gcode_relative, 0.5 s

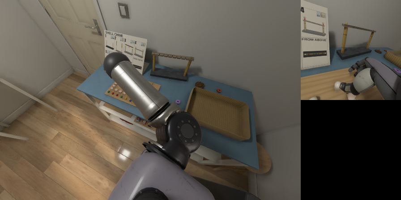R 505 -462 888, 47 -39 -80, -58 -81 5, 22, tips 12 15 104, 13 63 105, 5 36 62, -8 34 55. Base. Head -55 58. Camera 91 -58 1492, 30 -43 -85, -82 -57 0

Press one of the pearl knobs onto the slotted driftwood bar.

G91 G1 X-1.2 Y0.2 Z-1.9 A0.2 B-0.2 C-0.5 S22.1
